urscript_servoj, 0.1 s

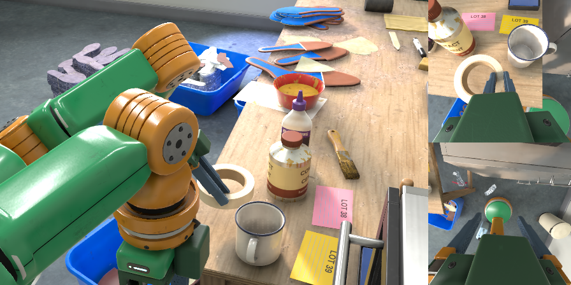R joints 131 2 -99 70 -49 97 -112, 329 14 260, 0 0 -100, 0 -100 0, 80. L joints 125 30 112 117 105 67 38, 266 453 70, 55 10 -83, 18 -98 0, 16. Torso joints 690. Camera 463 -280 691, -23 80 -55, 96 28 1
servoj([2.2891, 0.0271, -1.7332, 1.2302, -0.8498, 1.6932, -1.9525]) # right
rq_move(0) # right
servoj([2.1817, 0.5267, 1.9484, 2.0389, 1.8372, 1.1654, 0.6641]) # left
rq_move(203) # left
set_torso([0.690])

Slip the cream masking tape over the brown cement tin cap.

servoj([2.2895, 0.0275, -1.7327, 1.2312, -0.8497, 1.6921, -1.9517]) # right
servoj([2.2823, 0.3900, 1.7809, 2.0754, 1.6987, 1.2263, 0.8182]) # left
rq_move(255) # left
